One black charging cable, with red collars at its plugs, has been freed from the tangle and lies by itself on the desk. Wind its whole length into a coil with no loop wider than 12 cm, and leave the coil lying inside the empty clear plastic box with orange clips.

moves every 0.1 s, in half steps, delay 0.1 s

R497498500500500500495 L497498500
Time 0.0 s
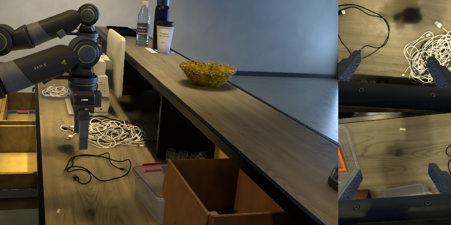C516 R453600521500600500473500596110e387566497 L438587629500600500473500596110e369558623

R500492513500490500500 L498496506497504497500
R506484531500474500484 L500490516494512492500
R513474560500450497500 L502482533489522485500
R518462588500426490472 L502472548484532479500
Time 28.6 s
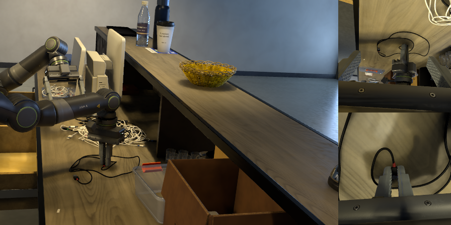C516 R460651606502600501416501554009e403598557 L419611649533576444586500551110e342612680

R487500484500604503500
R486500486502604501500
R489500488502602501500
R492500491500602500500
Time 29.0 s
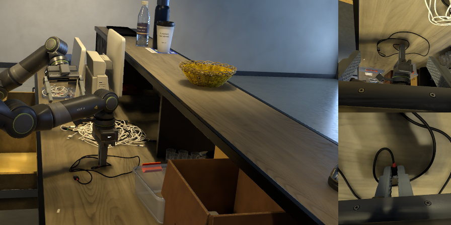C516 R458651604501600501479499598009e401601556 L419611649533576444586500551110e342612680

R494500492500604500500
R495500493500604500500
R495500493500604500500
R497500495501602498500
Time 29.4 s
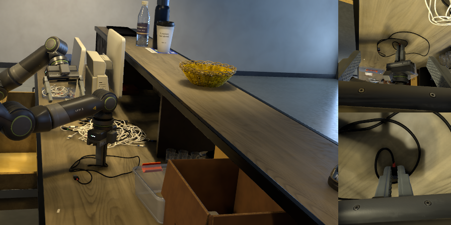C516 R457651603500600500555500583009e401603555 L419611649533576444586500551110e342612680

R498500496501602498500
R500500497500604500500
R500500497500604500500
R500500497501604498500
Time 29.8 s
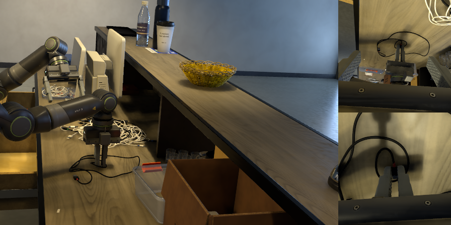C516 R457651603500600500598500519009e401603555 L419611649533576444586500551110e342612680

R498500496501602498500
R498500496500600500500
R500498497498582499500
R500498497498558499500
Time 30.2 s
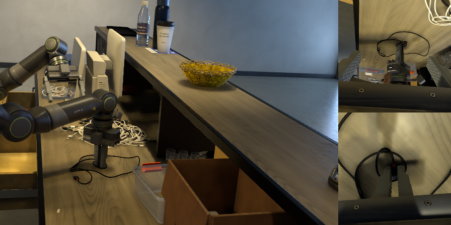C516 R457651603500600500586500450009e400603555 L419611649533576444586500551110e342612680

R497500497500530500500
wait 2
R498500496500500500511
R498502496500500500540
R498502496500500500540
R498502496500500500540
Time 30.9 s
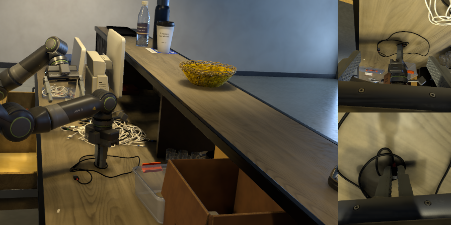C516 R457651603500600501579500438009e400603555 L419611649533576444586500551110e342612680

R498502496500500500540
R498500496500498500540
hold
R498498496500500500500
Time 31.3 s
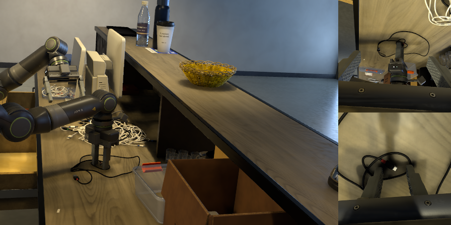C516 R457651603500600500579500439049e400603555 L419611649533576444586500551110e342612680

hold
hold
hold
hold
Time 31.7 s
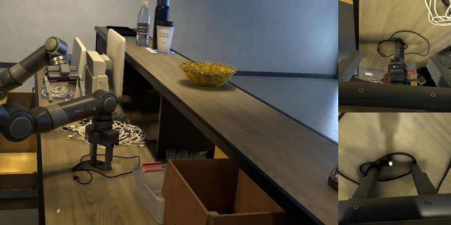C516 R457651603500600500579500439056e400603555 L419611649533576444586500551110e342612680

hold
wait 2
R500500500
hold
R498500499
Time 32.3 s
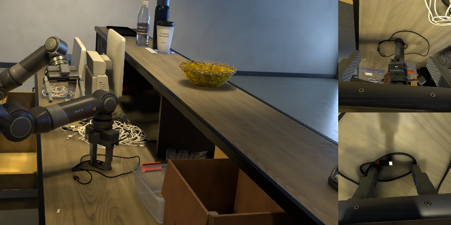C516 R457651603500600500579500439056e401603555 L419611649533576444586500551110e342612680

hold
hold
R498502493500500500490
R499502492500500500490
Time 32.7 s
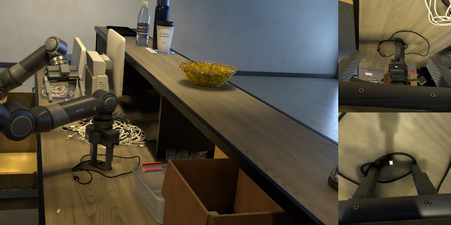C516 R457651603500600500579500439056e401603555 L419611649533576444586500551110e342612680

R499502492500500500490
R498502493502500501460
R495502496502500501460
R497502495500500500460
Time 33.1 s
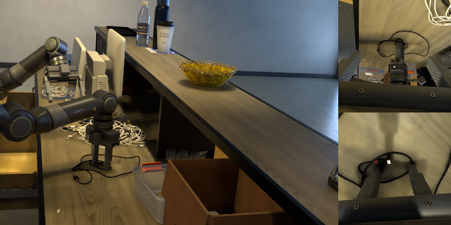C516 R458651602501600500579500439046e401603555 L419611649533576444586500551110e342612680

R497504495500500500460
R495502496500500503462
R493502499500500503500
hold
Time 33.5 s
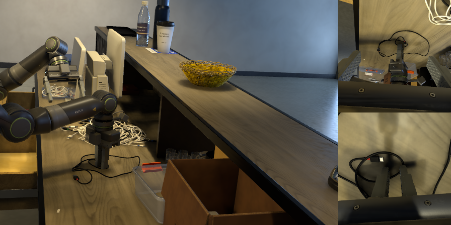C516 R458651602501600500579499439004e401603555 L419611649533576445586500551110e342612680

hold
R494504498
hold
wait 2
R494494498
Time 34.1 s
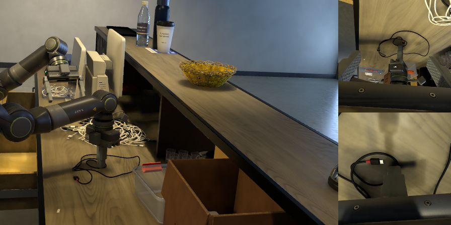C516 R458651602501600500579499439000e401603555 L419611649533576444586500551110e342612680

R493488499
R485488509
R477492515500492500500
R481496510500454500500
